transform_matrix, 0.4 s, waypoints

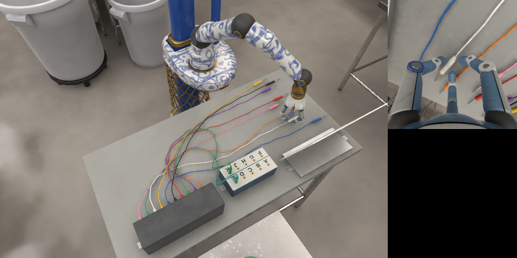R 579 201 907, 9 0 -100, -99 -11 -9, 30, tips 0 -23 147, 20 11 147, -20 12 147. Base. Camera 1080 -560 2007, -51 24 -83, 47 88 -4
matrix: 0.106 -0.990 0.095 0.579 -0.994 -0.106 0.000 0.201 0.010 -0.094 -0.995 0.907; gripper: 0.030; thumb: 0.000 -0.023 0.147; index: 0.020 0.011 0.147; middle: -0.020 0.012 0.147
base: 0.000 0.000 0.000

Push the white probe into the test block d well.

matrix: 0.106 -0.990 0.095 0.579 -0.994 -0.106 0.000 0.201 0.010 -0.095 -0.995 0.892; gripper: 0.020; thumb: 0.000 -0.017 0.147; index: 0.014 0.008 0.147; middle: -0.015 0.009 0.146
